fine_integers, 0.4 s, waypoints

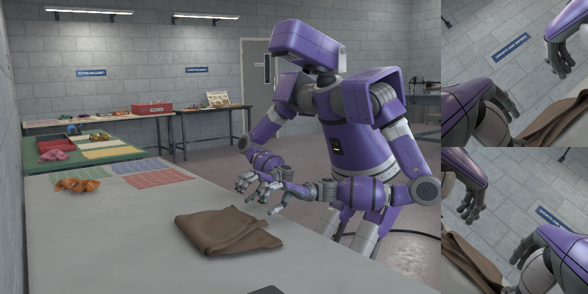R 415 -67 853, 83 5 -56, 53 21 82, 35, tips 15 22 124, 21 72 125, 4 72 125, -13 73 122. L 418 67 854, 83 -8 -55, -53 18 -83, 35, tips 15 -22 125, 21 -72 126, 4 -72 125, -13 -72 122. Base. Camera 1065 977 1257, -47 -87 -18, -88 48 -5
41496,-6714,85347,14126,17940,8160,3526,1469,2180,12422,2128,7208,12514,388,7204,12489,-1266,7262,12188,41822,6719,85380,-14272,17976,-8591,3508,1486,-2186,12478,2069,-7182,12560,381,-7205,12541,-1287,-7218,12199,0,0,0

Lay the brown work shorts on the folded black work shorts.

40647,-6705,85668,14239,18071,8060,3613,1481,2124,12424,2125,7242,12512,391,7238,12486,-1263,7295,12185,41021,6901,85649,-14457,18030,-8447,3600,1495,-2112,12480,2066,-7215,12558,385,-7249,12538,-1283,-7208,12195,3,0,0
